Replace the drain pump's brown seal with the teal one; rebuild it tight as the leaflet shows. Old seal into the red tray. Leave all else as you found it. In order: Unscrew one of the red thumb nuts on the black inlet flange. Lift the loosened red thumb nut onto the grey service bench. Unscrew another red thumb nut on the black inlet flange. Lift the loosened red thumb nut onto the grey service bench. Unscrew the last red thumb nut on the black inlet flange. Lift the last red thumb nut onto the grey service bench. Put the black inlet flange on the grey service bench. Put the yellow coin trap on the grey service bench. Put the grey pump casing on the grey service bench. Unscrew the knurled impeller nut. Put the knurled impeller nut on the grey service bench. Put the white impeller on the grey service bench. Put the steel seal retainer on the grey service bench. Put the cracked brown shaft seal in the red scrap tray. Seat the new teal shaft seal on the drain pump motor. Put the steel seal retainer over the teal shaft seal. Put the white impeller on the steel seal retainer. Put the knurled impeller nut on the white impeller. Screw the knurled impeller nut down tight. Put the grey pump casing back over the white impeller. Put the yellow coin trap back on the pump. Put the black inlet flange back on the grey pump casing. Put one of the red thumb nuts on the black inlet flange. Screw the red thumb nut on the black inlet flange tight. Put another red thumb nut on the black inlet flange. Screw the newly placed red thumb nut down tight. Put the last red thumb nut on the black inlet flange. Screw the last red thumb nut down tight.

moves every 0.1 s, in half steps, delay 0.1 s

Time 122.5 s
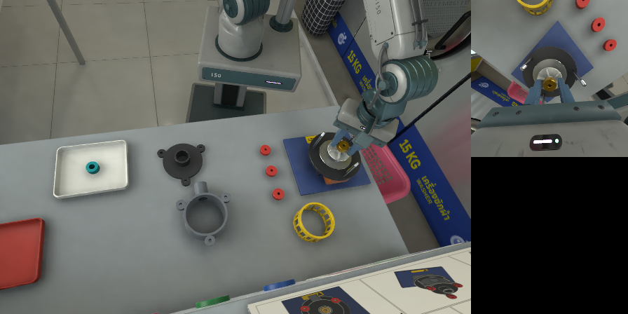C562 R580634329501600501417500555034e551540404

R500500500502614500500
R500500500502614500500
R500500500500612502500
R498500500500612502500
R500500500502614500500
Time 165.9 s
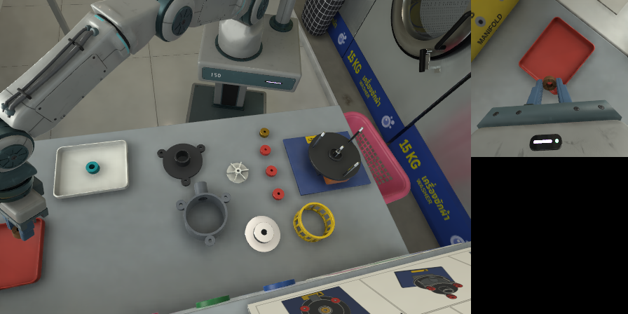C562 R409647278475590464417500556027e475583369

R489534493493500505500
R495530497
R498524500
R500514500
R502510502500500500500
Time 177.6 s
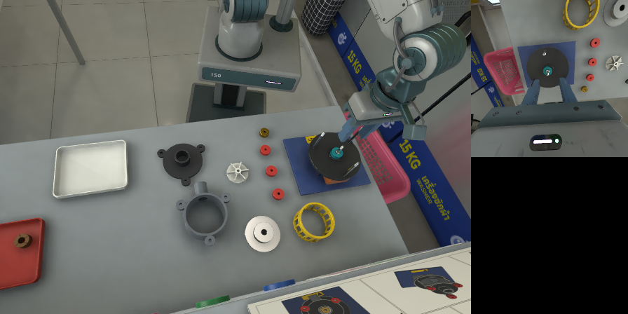C562 R578618327501600501402502480040e535537400

R427514424
R425530423500500500500
R427540426
R429546426
R430552429
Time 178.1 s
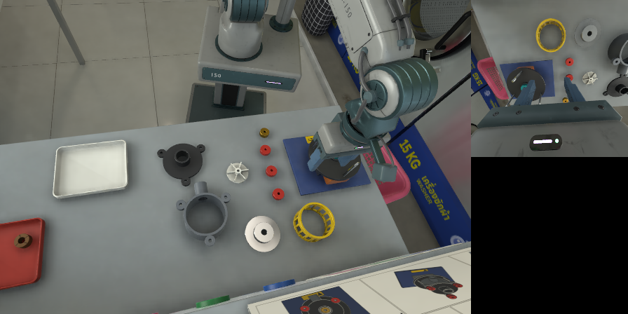C562 R559622308501600501402501480059e530544389

R432558431
R435562434
R439564435
R444568440
R450566450
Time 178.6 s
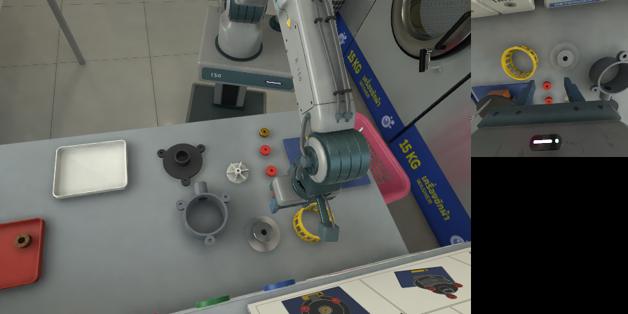C562 R542637290501600501402501480059e525557373

R466554468
R482540481
R494522492
hold
hold
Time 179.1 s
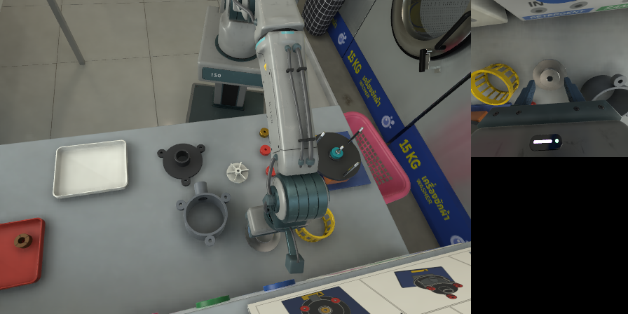C562 R534650282501600501402501480059e522566365

hold
R500500500
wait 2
R498516500
R498532500
R498536498
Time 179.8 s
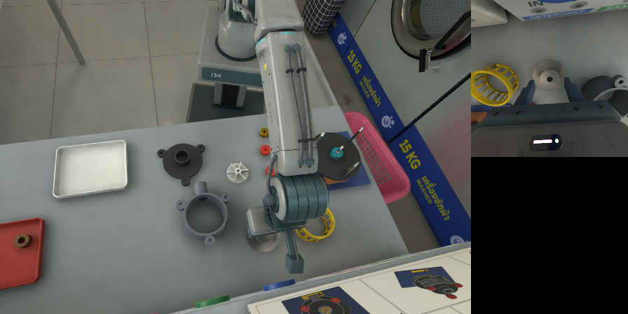C562 R534651282501600500402501480059e522566365

R500528500
R500516500
hold
R500500500
R500500500500500500460
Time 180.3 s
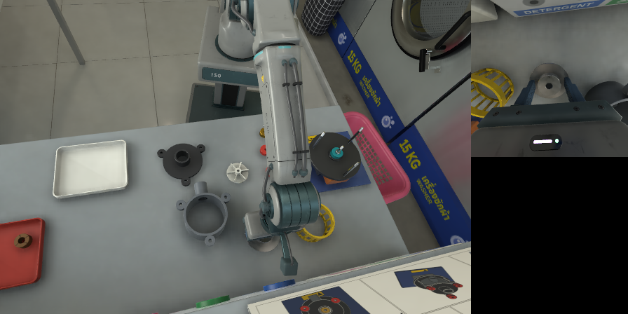C562 R534657282501600501402501480059e522569364

R500500500500500500460
R500500500500500500460
R500500500500500500490
R500500500500500500490
R500500500500500500490
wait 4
R500490502
R500476502
R503448505
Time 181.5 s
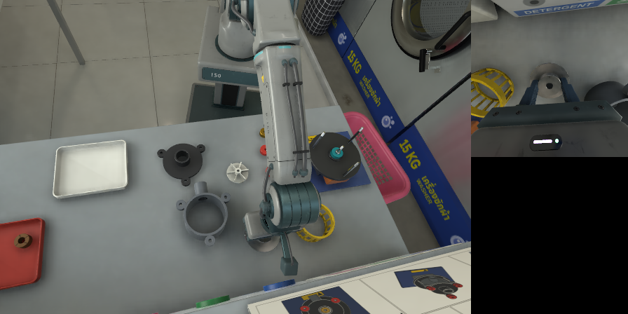C562 R534657282501600501402501480046e522568364

R510424510
R523410524
R537408537
R550416550
R558426560
